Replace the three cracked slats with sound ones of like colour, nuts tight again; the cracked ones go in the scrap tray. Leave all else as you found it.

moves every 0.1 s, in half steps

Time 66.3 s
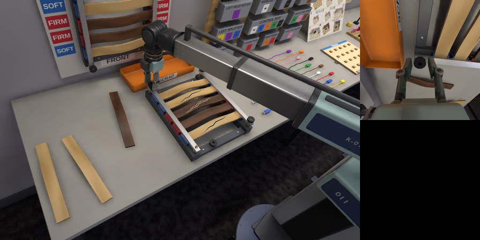C550 R498666434500600500566500425039e518607419

hold
R500500500500492500461
R500500500500480500500
R500500500500440500500
R500500500500400500500
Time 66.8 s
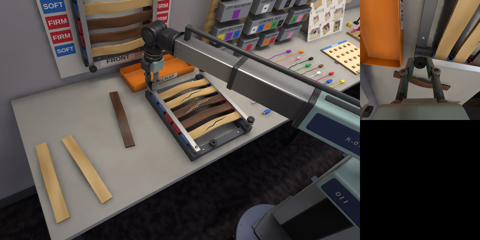C550 R498666434500600500575500434029e518607419

R500500498500372498500
R500500498500362498500
R500500498500360500500
R500500500500358500500
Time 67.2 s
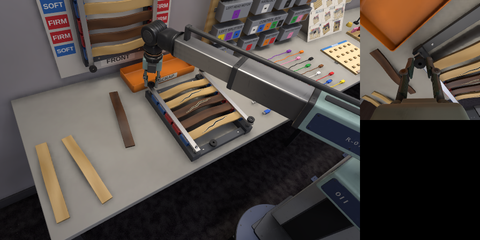C550 R498666434500600500600500509029e518607419

R500500500500358500500
R500500500500358500500
R500500498500360500500
R500500498500360500500
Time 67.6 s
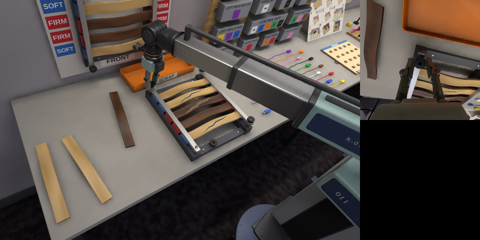C550 R498666434500600500558500582029e518607419

R500500498500360500500
R500500500500358500500
R500500500500358500500
R500500500500358500500
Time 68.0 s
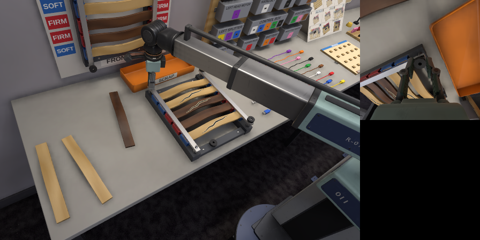C550 R498666434500600500475500597029e518607419

R500500498500360500500
R500500498500360500500
R500500498500358500500
R500500500500358500500
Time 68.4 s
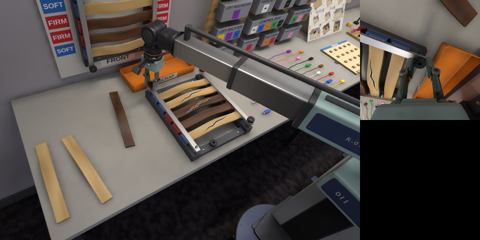C550 R498666434500600500410500544029e517607419

R500500500500358500500
R500500500500368500500
R500496500500408500500
R500494500500452500500
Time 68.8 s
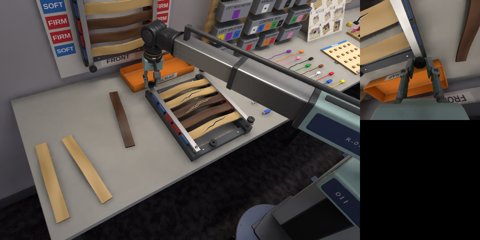C550 R497666434500600500405500468029e517607419

R500494500
hold
hold
hold
R500486500500502500500
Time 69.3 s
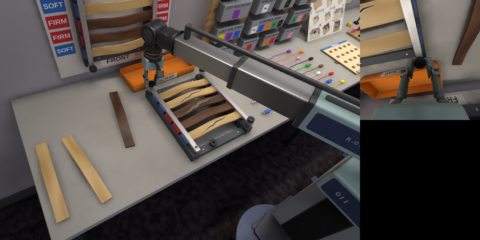C550 R498665434500600500408500462029e517606419

R500474500500504500500
R504470502500516500500
R509476505500532500500
R515486510500556500500
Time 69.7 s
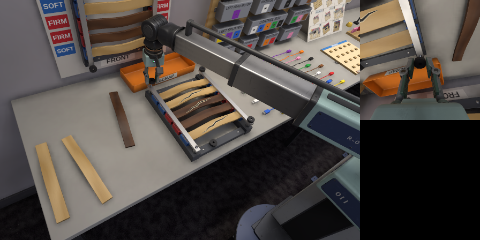C550 R498660434500600500405500470029e518603419

R522494514500578500500
R526500517500596500500
R528500519500606500500
R530500521500612500500
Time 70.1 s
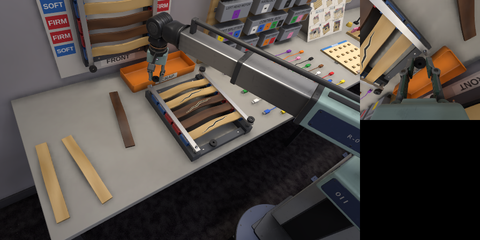C550 R502660437500600500403500523029e522602422

R530500519500614500500
R530500519500616500500
R530500519500616500500
R530500521500616500500
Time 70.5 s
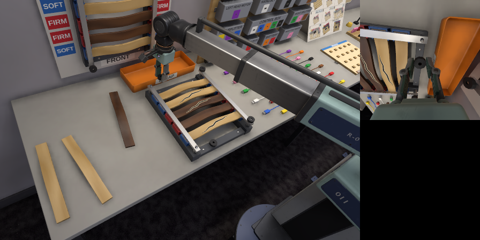C550 R508660441500600500441500581029e527602425

R530500521500614500500
R530500519500614500500
R528502519500612498500
R526510517500600498500
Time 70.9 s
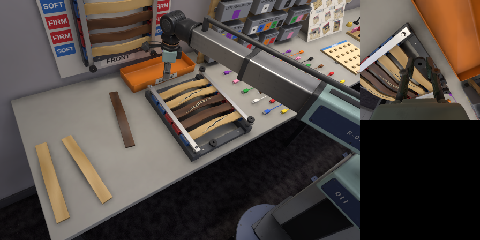C550 R513660444500600500507500600029e532602427

R522522514500582500500
R515548508500556500500
R509568505500534500500
R502576504500516500500
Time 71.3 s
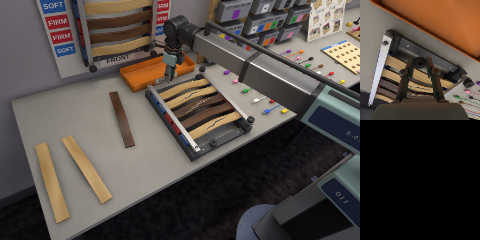C550 R516667446500600500546500589029e534608429

R500570502
R500552500
R502536498
R500518500
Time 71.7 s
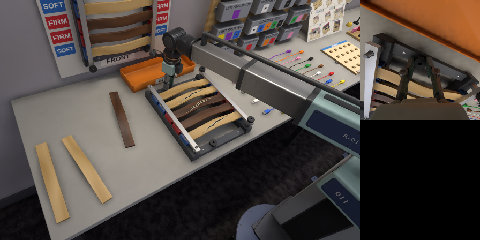C550 R516677446500600500548500588029e534617429

R500508500
hold
hold
R500500500500500500510
R500500500500500500507
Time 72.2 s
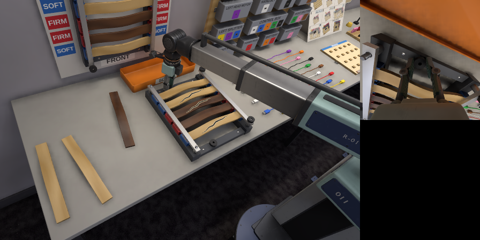C550 R516678446500600500548500588029e535618429

hold
hold
R500498500
R500488500
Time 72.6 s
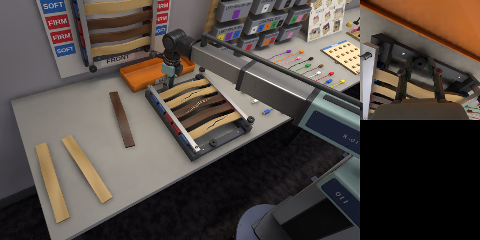C550 R516678446500600500548500588036e535618429

R500472500
R500448500
R500430498
R501420490500504500500
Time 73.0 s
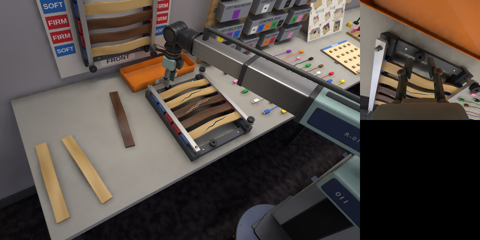C550 R516669446500600500548500588036e535611429

R502426478500508500500
R505446453500514500500
R506468429500520500500
R507486403500528500500
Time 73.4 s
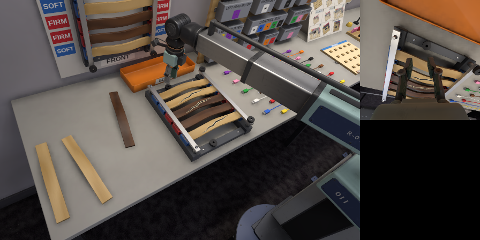C550 R517660437500600500556500583036e536602423

R509494382500536500500
R510500370500540500500
R511500366500540500500
R510502376500538500500
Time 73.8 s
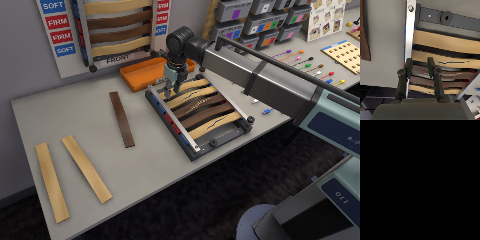C550 R519659414500600501574500567036e539601402

R508502390498534500500
R507512415498526500500
R505526439498518500500
R502540466
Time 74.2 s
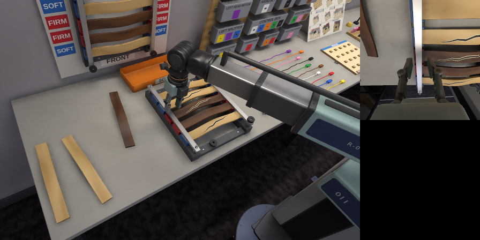C550 R520662400500600500584500555036e541603387

R500546486500504500500
R500544496
R500534498
R500520500
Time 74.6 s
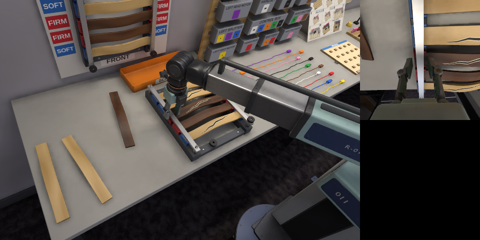C550 R520669399500600500584500554036e541609385

hold
hold
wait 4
R500500500500500500464
hold
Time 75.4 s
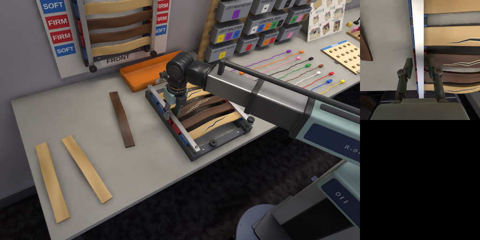C550 R520670399500600500584500554036e541610385

hold
hold
hold
hold
R500494500
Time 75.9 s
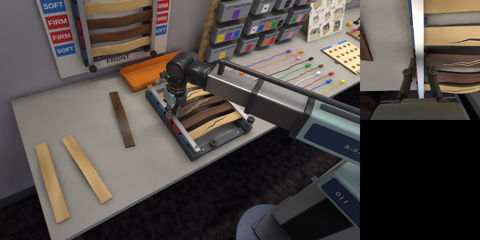C550 R520670399500600500584500554017e541610385

R500484500
R500474500
R500466500
R498460500
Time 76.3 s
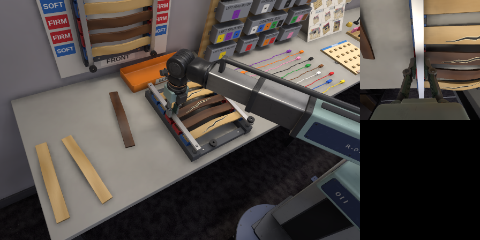C550 R520666399500600500584500554017e541607385

R496454498
R487458489
R470468479
R452484469
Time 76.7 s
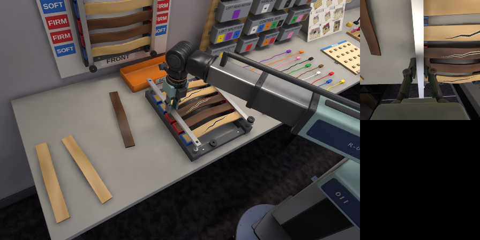C550 R518659397500600500584500554017e539601384

R439504462
R442528464
R457556473
R476576485
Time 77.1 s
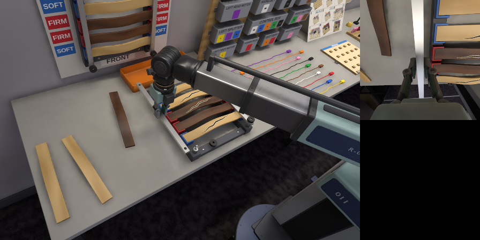C550 R508663391500600500584499554017e530605379

R489590493
R498586496
R500574500
R500554500
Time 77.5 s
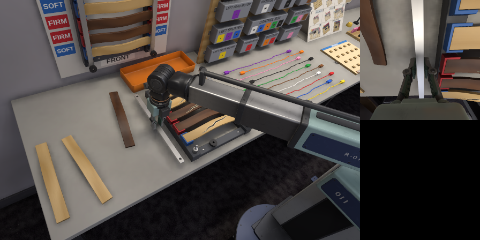C550 R507678390500600500584500554017e529618379

R500538500
R500522500
hold
hold
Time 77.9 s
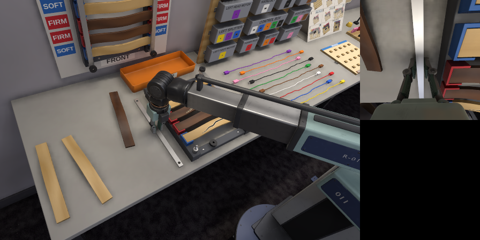C550 R507684390500600500584500554017e529622379

hold
R500500500500500500526
hold
hold
hold
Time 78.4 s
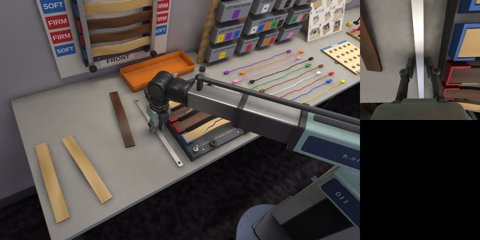C550 R507684390500600500584500554040e529622379

hold
hold
R500494500
R500480500
R500458500
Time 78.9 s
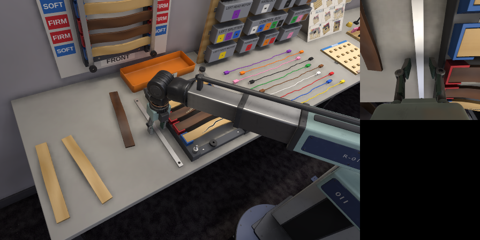C550 R507682390500600500584500554044e529621379

R500436500
R502418500
R502408500500502500500
R510414501500508500500
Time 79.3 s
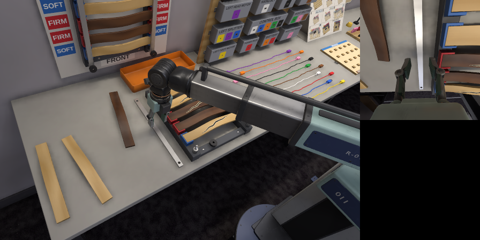C550 R507669390500600500584500554044e529610379

R522432502500518500500
R541456504500532500500
R561480503500548500500
R581494503500564500500
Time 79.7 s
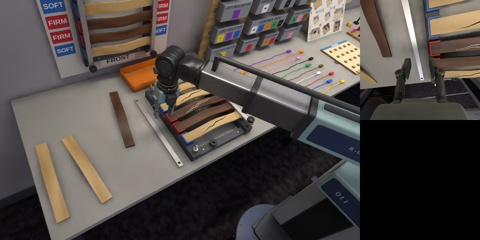C550 R511660390500600500591500542044e535602379

R599500503498578500500
R609500506500586500500
R614500507500590500500
R614500507500592498500
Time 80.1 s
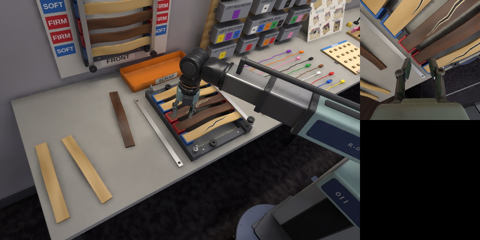C550 R531660391500600500599500489044e553602378

R613500505500592498500
R611500506500590500500
R607500504500584500500
R595502505500574500500
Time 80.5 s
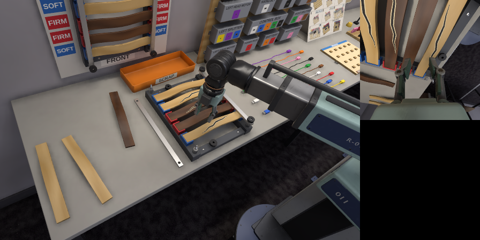C550 R551660392500600500579500438044e572602378

R577508505500562498500
R555520504500546498500
R534536502500528500500
R516544500500514500500
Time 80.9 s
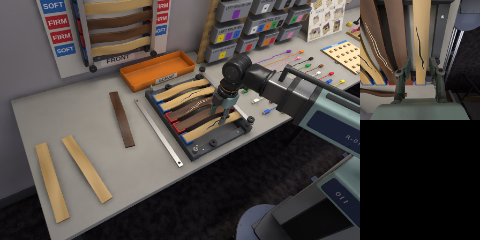C550 R563663393500600500556500417044e582604378

R506542499
R502530500
R500516500
hold
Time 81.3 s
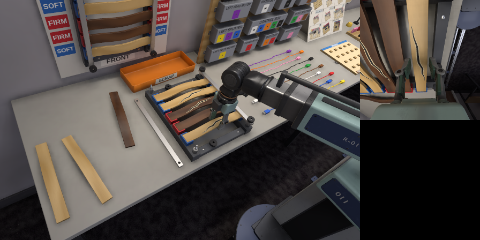C550 R564669393500600500554500416044e583609378

hold
R500500500
hold
R500500500500500500460
R500500500500500500460
R500500500500500500460
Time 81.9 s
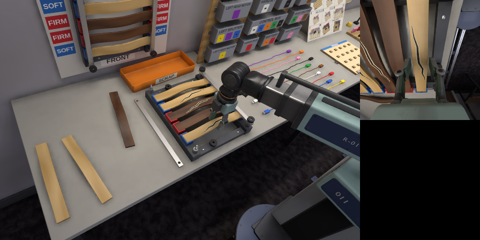C550 R563669393500600500554500416038e583609378

R500500500500500500462
hold
hold
R500496500498500502500
R500490500497500506500
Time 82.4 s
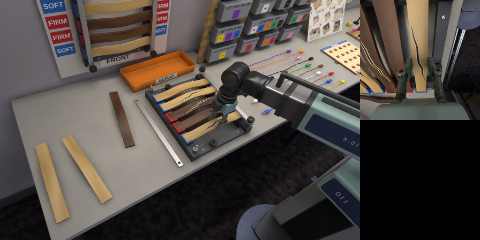C550 R563669393500600500554500416035e583609378

R496488496497500506500
R485492490496500504500
R472494483498500502500
R466492480
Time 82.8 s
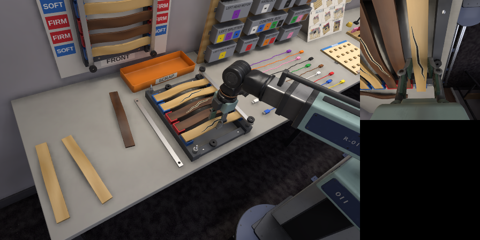C550 R561667392497600497554500416035e582608377

R470478481502500498500
R476458485504500496500
R480446498504500496500
R476448517504500496500
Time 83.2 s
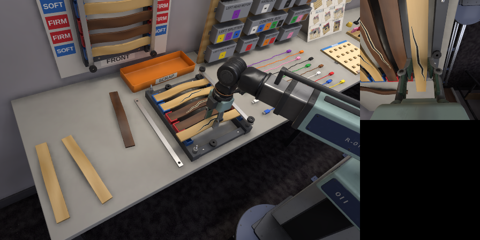C550 R557663389498600499554500416035e577603375

R467462544
R456480571504498498500
R446494597502498500500
R438500616502498502500
